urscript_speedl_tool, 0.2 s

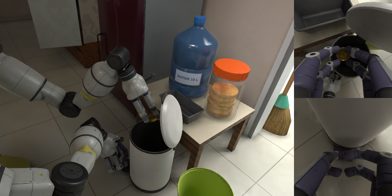R -80 1076 814, 58 81 -6, -10 0 -100, 0, tips 1 -2 232, 29 18 173, -29 18 173, -29 -18 173. L 50 685 824, 47 88 -8, 18 -18 -97, 19, tips 30 21 234, 29 -23 235, -29 -22 233, -29 24 234. Camera 1112, 3 58 82, 100 -5 0

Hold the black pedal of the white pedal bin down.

speedl(in_tool([0.000, -0.001, 0.000, 0.00, 0.00, 0.00]), a=5) # right
rq_move(246) # right
set_thumb([0.002, 0.009, -0.002]) # right
set_index([0.000, 0.000, 0.000]) # right
set_middle([0.000, 0.000, 0.000]) # right
set_ring([0.000, 0.000, 0.000]) # right
speedl(in_tool([-0.104, 0.118, 0.038, 0.00, 0.00, 0.00]), a=5) # left
rq_move(250) # left
set_thumb([0.000, 0.000, 0.000]) # left
set_index([0.000, 0.000, 0.000]) # left
set_middle([0.000, 0.000, 0.000]) # left
set_ring([0.000, 0.000, 0.000]) # left
